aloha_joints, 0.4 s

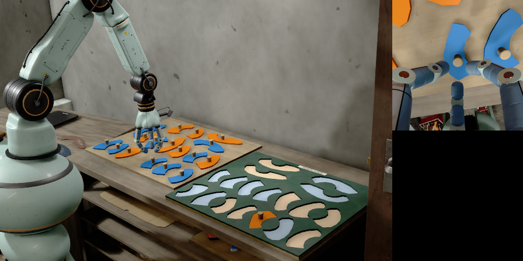R joints 6 33 123 0 19 127, 399 -44 73, 1 -1 -100, -68 -73 0, 26, tips 0 -21 146, 18 10 146, -19 10 146. Torso joints 313. Base. Camera -696 -1478 817, 63 69 -36, 72 -69 -6
[0.101, 0.568, 2.146, 0.006, 0.333, 2.217, 0.18, 0.000, -0.021, 0.146, 0.018, 0.010, 0.146, -0.019, 0.010, 0.146, 0.313, 0.000, 0.000, 0.000]

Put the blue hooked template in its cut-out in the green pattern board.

[0.106, 0.651, 2.128, 0.019, 0.276, 2.191, 0.12, 0.000, -0.017, 0.146, 0.015, 0.008, 0.146, -0.015, 0.008, 0.146, 0.313, 0.000, 0.000, 0.000]
